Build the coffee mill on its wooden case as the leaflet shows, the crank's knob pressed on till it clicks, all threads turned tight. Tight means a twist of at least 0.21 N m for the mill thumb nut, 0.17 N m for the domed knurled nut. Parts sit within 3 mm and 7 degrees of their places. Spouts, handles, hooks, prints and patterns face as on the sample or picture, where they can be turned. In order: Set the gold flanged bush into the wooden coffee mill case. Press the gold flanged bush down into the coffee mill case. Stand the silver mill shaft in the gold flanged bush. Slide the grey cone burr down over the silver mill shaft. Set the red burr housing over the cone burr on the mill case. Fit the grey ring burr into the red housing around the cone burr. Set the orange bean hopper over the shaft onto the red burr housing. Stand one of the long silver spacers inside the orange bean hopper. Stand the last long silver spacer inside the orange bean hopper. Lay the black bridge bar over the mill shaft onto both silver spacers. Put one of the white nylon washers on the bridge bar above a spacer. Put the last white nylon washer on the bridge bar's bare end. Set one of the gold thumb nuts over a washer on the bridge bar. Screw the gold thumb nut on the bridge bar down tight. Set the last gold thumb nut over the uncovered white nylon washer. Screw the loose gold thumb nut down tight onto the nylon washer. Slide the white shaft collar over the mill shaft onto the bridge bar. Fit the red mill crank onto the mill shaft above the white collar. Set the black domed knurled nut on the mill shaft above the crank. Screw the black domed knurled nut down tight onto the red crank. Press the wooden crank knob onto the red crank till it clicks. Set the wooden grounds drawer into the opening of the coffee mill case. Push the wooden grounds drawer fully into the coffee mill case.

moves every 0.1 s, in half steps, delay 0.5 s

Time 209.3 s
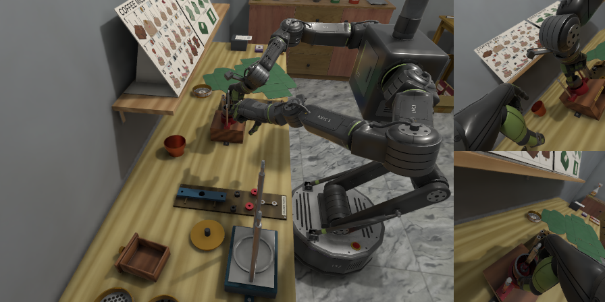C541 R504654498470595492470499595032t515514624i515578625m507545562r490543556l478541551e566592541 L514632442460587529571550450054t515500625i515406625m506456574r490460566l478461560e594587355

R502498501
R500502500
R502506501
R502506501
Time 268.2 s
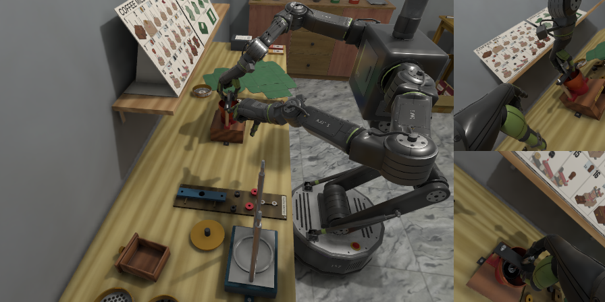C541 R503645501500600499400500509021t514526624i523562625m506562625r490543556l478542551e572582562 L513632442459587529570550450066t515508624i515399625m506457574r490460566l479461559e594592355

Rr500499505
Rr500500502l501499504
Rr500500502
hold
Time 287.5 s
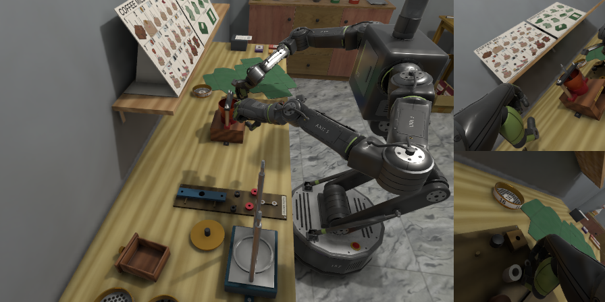C541 R518687565498600503455496589002t518533606i519558608m506543571r490540563l479539556e588614586 L513632442459586529570550449013t517473606i518434608m506456574r490460566l478461560e595600354

R501470498i501495497m500501498r499501498l500501499
R497456484497494501500
R492440465498488499500
R485430443500482500500
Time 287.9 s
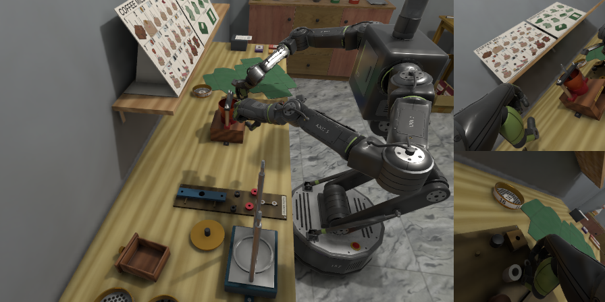C541 R518686565499600503455496589002t518533606i519558609m506543567r491540560l479540554e588614586 L513632442459587529570550449013t517473606i518434608m506456574r490460566l478461560e595600354

R481430425500474500500e472468477
R480430416500472500500e470466472
R480430416500472500500e469470467
R479430418498472499500e470470465
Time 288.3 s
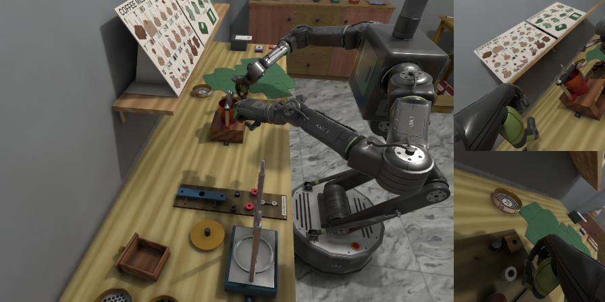C541 R518680563498600503453497588003t518533606i519558608m506544565r490541558l478541553e588611587 L513632442459587529570550449013t517473606i518434608m506456574r490460566l478461560e595600354

R479430418497472501500e471466464
R481430418499472502500
R481430418500472500500
R480434422498472499500
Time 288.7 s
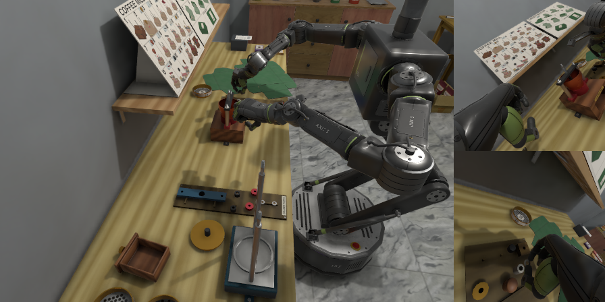C541 R514665548498600503439497579003t518533606i519558608m506544564r490541558l478541552e583604583 L513632442459587529570550449013t517473606i518434608m506456574r490460566l478461560e595600354

R481444429498474499500
R489474449499482502500 L501498503
R495506473499490502500
R499512491
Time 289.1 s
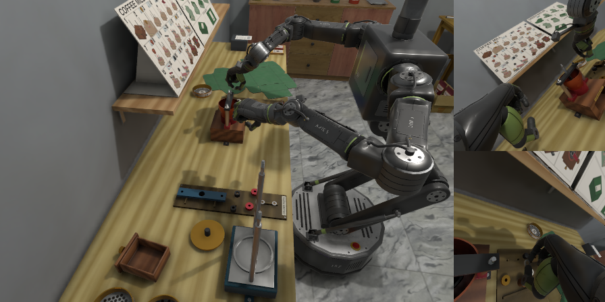C541 R509650529497600502423497564003t518533606i519558608m506544564r490541558l478541552e577597575 L513632442459587529570550449013t517473606i518434608m506456574r490460566l478461560e595600354

hold
hold
hold
hold
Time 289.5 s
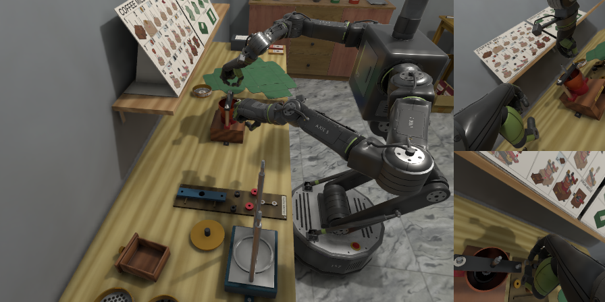C541 R505639514497600501413497549003t518533606i519558608m506544564r490541558l478541552e572593566 L513632442459586529570550449013t517473606i518434608m506456574r490460566l478461560e595600354

hold
hold
R503500503
Re500494500
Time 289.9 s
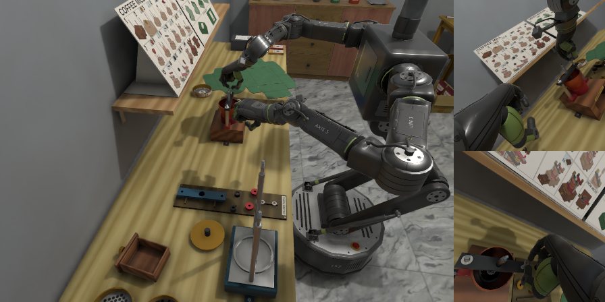C541 R505641512497600501412497547003t518533606i519558608m506544564r490541558l478541552e572594565 L513632442459586529570550449013t517473606i518434608m506456574r490460566l478461560e595600354

hold
hold
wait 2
R506502502
R506506502
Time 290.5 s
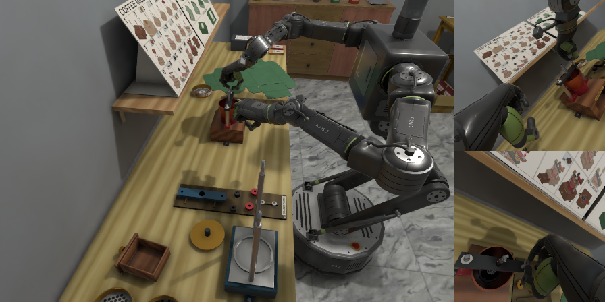C541 R505641512497600501412497547003t518533606i519558608m506544564r490541558l478541552e572593565 L513632442459586529570550449013t517473606i518434608m506456574r490460566l478461560e595600354

R506508502
R504506501
R503506503
R501506503
R502508501
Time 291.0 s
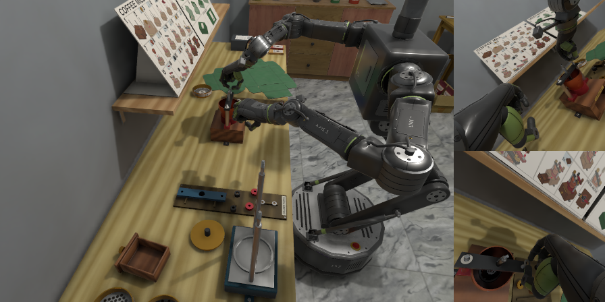C541 R505641512497600501412497547003t518533606i519558608m506544564r490541558l478541552e572593566 L513632442459587529570550449013t517473606i518434608m506456574r490460566l478461560e595600354

R502508501
R502506501
R502506501
R504508501
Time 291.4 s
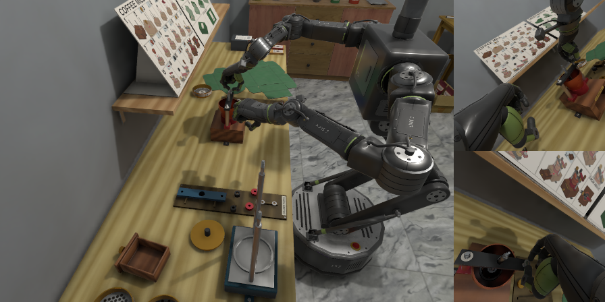C541 R505643513497600501412497547003t518533606i519558608m506544564r490541558l478541552e572594566 L513632442459586529570550449013t517473606i518434608m506456574r490460566l478461560e595600354

R504506501
hold
hold
hold
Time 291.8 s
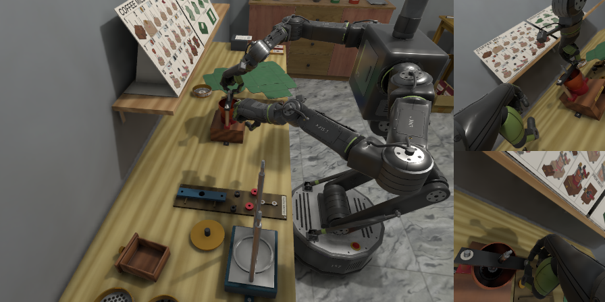C541 R505645513497600501412497547003t518533606i519558608m506544564r490541558l478541552e572595566 L513632442459586529570550449013t517473606i518434608m506456574r490460566l478461560e595600354

hold
hold
hold
hold
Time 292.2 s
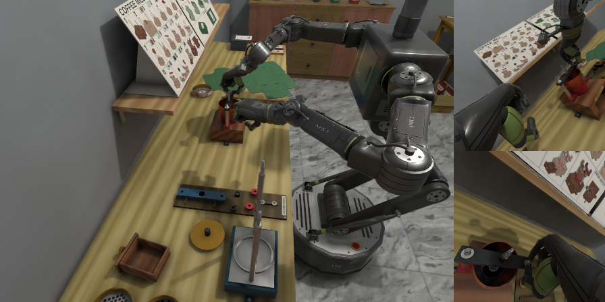C541 R505647512497600501412497547003t518533606i519558608m506544564r490541558l478541552e572596566 L513632442459586529570550449013t517473606i518434608m506456574r490460566l478461560e595600354

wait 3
Rt499502499r500501500
Rt499501500i500497499
Rt500499500i500501500r500499500
Rt501497500i500503500r500499500
Rt501495501i500505500
Rt500494501i499509500m500499503r500500502l500499502
Rt499495501m500499506r500499504l500498504
Rt499496500i499504500m500499507l500500503
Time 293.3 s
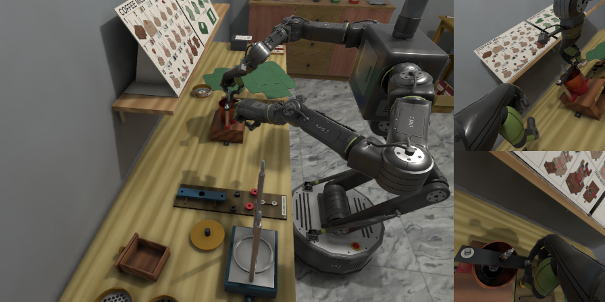C541 R505647512497600501412497547003t518533607i519558608m506544564r490542558l478541552e572596566 L513632442459586529570550449013t517473606i518434608m506456574r490460566l478461560e595600354

Rt499499499i499500500m500500506l500500503
R501484503t500502499r500500502
R501460503i500499500r500500502
R502448501m500500501r500500502l500500501
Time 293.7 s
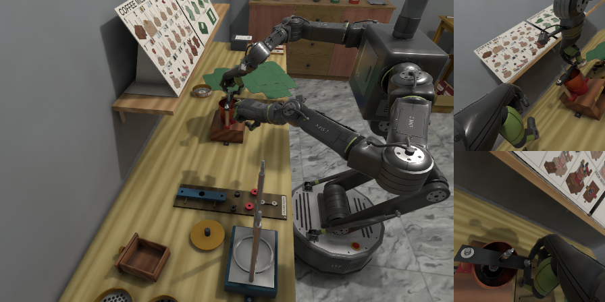C541 R506647512497600501412497547010t518529607i518563608m506544565r490541558l478541553e572596566 L513632442459586529570550449013t517473606i518434608m506456574r490460566l478461560e595600354

R504450501500498500500r500500502
R502466501r500500502l501500501
Rr500500502
hold
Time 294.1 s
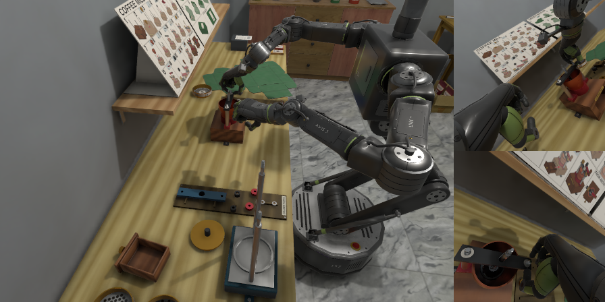C541 R505646513497600501412497547014t517526606i517567608m506543573r490540562l478540557e572596566 L513632442459587529570550449013t517473606i518434608m506456574r490460566l478461560e595600354

Rl500499501
hold
Rt500499502i499501503
Rt501492510i498510511
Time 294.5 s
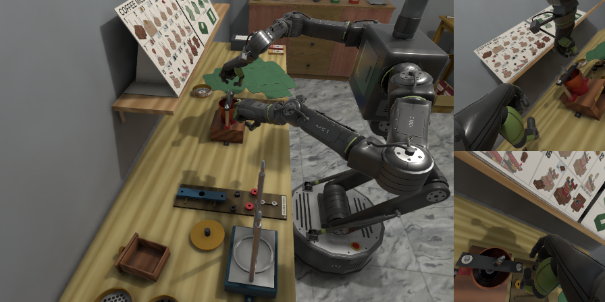C541 R505636512497600501412497547012t517528606i517566608m506543574r490540565l478540558e572592566 L513632442459586529570550449013t517473606i518434608m506456574r490460566l478461560e595600354

Rt500478517i497525516
Rt499470514i499533511
Rt500469505i501526503
Rt498481500i501513499
hold
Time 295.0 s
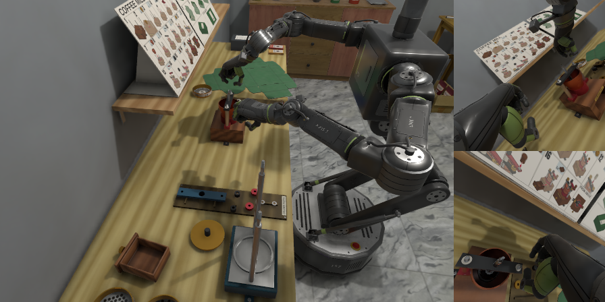C541 R505636512497600501412497547013t517527608i517568611m506543574r490540566l478539559e572591566 L513632442459586529570550449013t517473606i518434608m506456574r490460566l478461560e595600354

hold
R503496503t499502501i500499501
R505498508500492500500t500512502i500488502e505494510
R509498516500484500500t500512501e512496526
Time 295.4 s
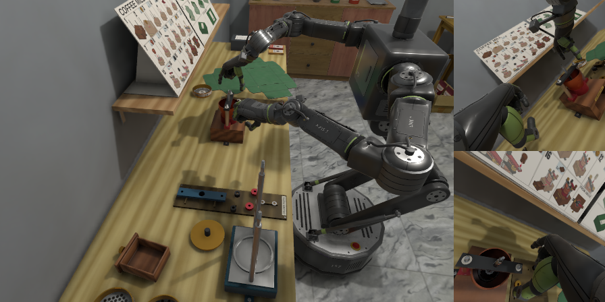C541 R505636512497600501412497547066t517493624i515604624m506543574r490540566l478539559e572591566 L513632442459586529570550449013t517473606i518434608m506456574r490460566l478461560e595600354

R511498523500474500500t500512501i500486501e518500537
R513500528500468500500t500507500i500488500e527500548
R515502529498466499500i500489500
R515498529498464499500t500503498i500490499
R515500529501464498500t500508500i500490500
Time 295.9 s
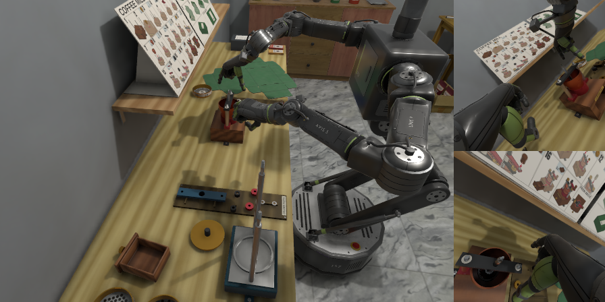C541 R506636513497600501410497544066t515491624i515601625m506543574r490540566l478539559e573591567 L513632442459586529570550449013t517473606i518434608m506456574r490460566l478461560e595600354

R514500531500464500500t500511500i500495500
R512504530498464499500t500511500i500496500 L502498501
R514510531501464498500t500504500i500499500
R513532528501464498500i500494499m500500499r500500499l501500499
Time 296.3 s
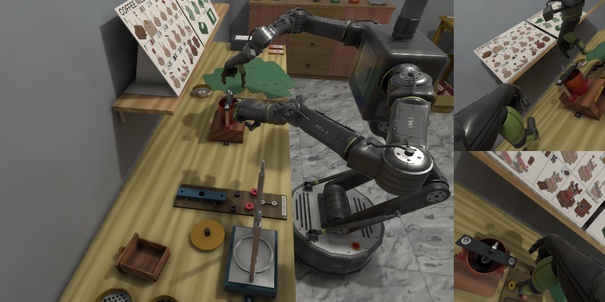C541 R508637518498600500403498523045t515504625i515584626m506543574r490540566l478539559e578591577 L513632442459586529570550449013t517473606i518434608m506456574r490460566l478461560e595600354

R512560526500468500500t500503500i500499500m500500501r500501500l501500500
R510584519500478500500i500497500m500501500e518534515
R507596511501488498500t500508499i500494500m500500498r500501498l500500498
R502598505t500502500i500502500m500500501r500499500l500500501
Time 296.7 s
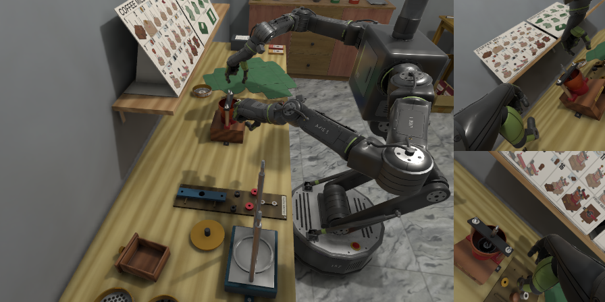C541 R511637525499600500400499496030t515514625i515575625m506543574r490540566l478539559e585593587 L513632442459586529570550449013t517473606i518434608m506456574r490460566l478461560e595600354

R502592501m500500501r500500501l500500501
R502570501r500500501
R504546501
R502522501
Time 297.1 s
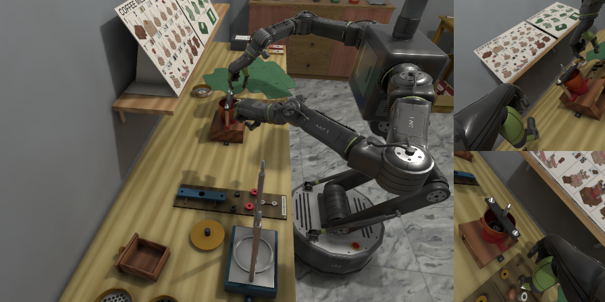C541 R513650530500600500404500473025t515518625i515573625m506543574r490540566l479539559e591599592 L513632442459586529570550449013t517473606i518434608m506456574r490460566l478461560e595600354

hold
R503498499
hold
R502500501
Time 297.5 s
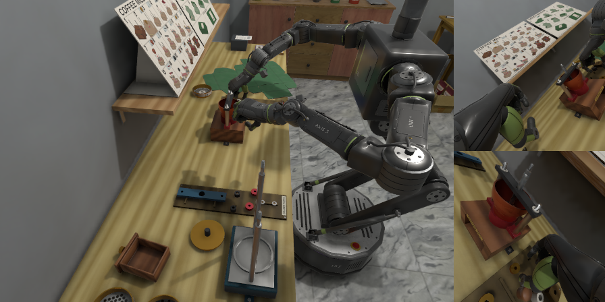C541 R513670530501600500404501471024t515520625i515574625m506543574r490540566l479539560e591608591 L513632442459587529570550449013t517473606i518434608m506456574r490460566l478461560e595600354

R503514497
R505532493499500502500
R504538495e496514492
R504534500
R502516501
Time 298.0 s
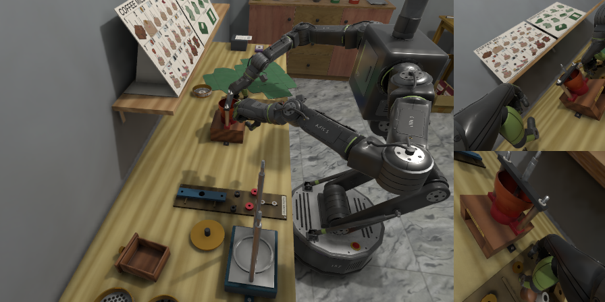C541 R513673530500600500404500471024t515520625i515574625m506544574r490540566l479539560e591610590 L513632442459586529570550449013t517473606i518434608m506456574r490460566l478461560e595600354

hold
hold
Rt500507500i500496500
hold
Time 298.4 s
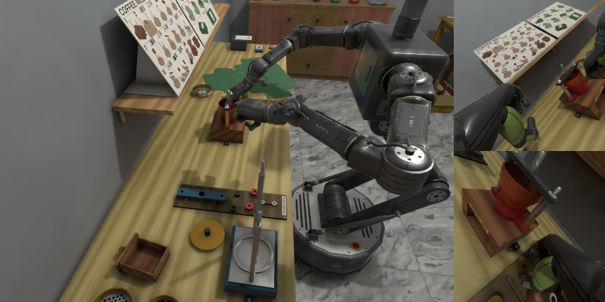C541 R514679529500600500404500471024t515520625i515574625m506544574r490540566l479539560e591612589 L513632442459587529570550449013t517473606i518434608m506456574r490460566l478461560e595600354

Rt500506500i500496500
Rt500505500i500496500
Rt500505500i500496500
Rt500505500i500496500
Rt500500499i500496500
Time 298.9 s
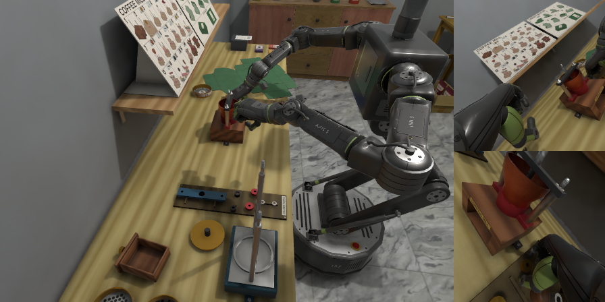C541 R514681529500600500404500471022t515521625i515574625m506544574r490540566l479539560e591613589 L513632442459586529570550449013t517473606i518434608m506456574r490460566l478461560e595600354

Rt500504498i500497499
Rt501510497i501492498m500500498r500500498l500500498
Rt501516496i501487496m500500497r500500497
Rm500500497r500500497l501500497
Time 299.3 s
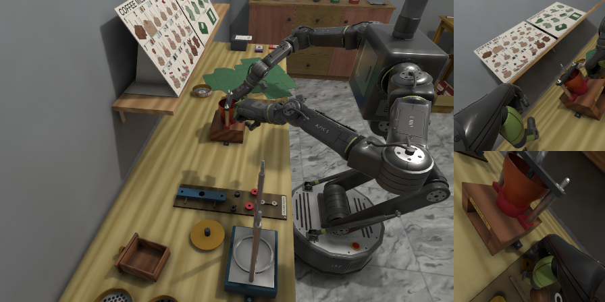C541 R514681529500600500404500471012t515529625i516569625m506544574r490540566l479539560e591613589 L513632442459587529570550449013t517473606i518434608m506456574r490460566l478461560e595600354

R502498501m500500497r500500497
Rt501513496m500500497r500500497l501501498
Rm500500497r500500497l500500498
hold
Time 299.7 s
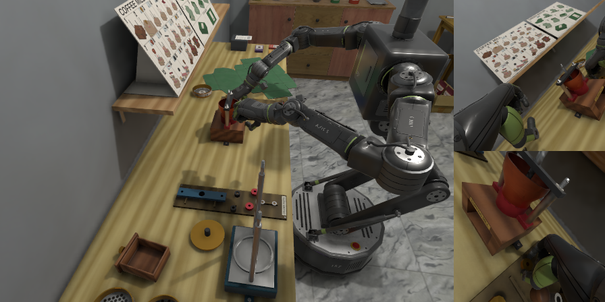C541 R514681529500600500404500471010t515530624i516567625m506544574r490540566l479539559e591613589 L513632442459587529570550449013t517473606i518434608m506456574r490460566l478461560e595600354

Rm500500497r500500497l500500498
hold
Rm500500497r500501497l500501498
hold
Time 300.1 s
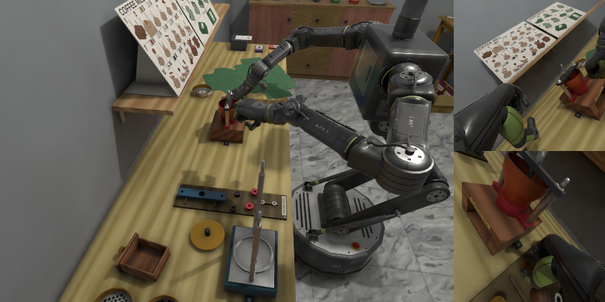C541 R514681529500600500404500471009t515531624i515567625m506544570r490540562l479540556e591613589 L513632442459586529570550449013t517473606i518434608m506456574r490460566l478461560e595600354

Ri502486496m500501498l500501498
Rt500513496m500501498r499501499
hold
hold
R503474499t501513496r500502499l500501500
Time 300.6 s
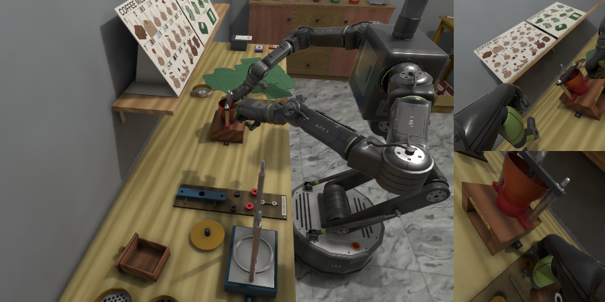C541 R514681529500600500404500471009t515531624i515567625m507544565r490541557l479540553e591613589 L513632442459587529570550449013t517473606i518434608m506456574r490460566l478461560e595600354

R503448499
R503422499
R506406496
R514398484498496499500e497452508
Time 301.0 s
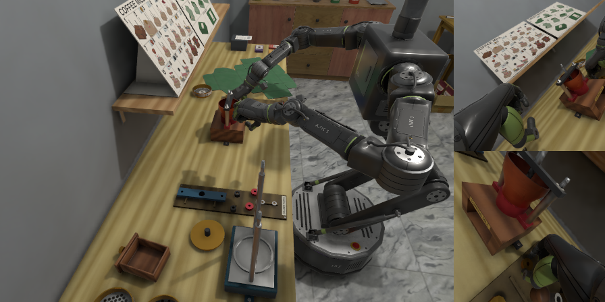C541 R514681529500600500404500471009t515531624i515567625m507545563r490542556l478541551e591613589 L513632442459587529570550449013t517473606i518434608m506456574r490460566l478461560e595600354

R526400469498494499500e496450505
R537404458500494500500
R540410449500492500500
R533414440500492500500
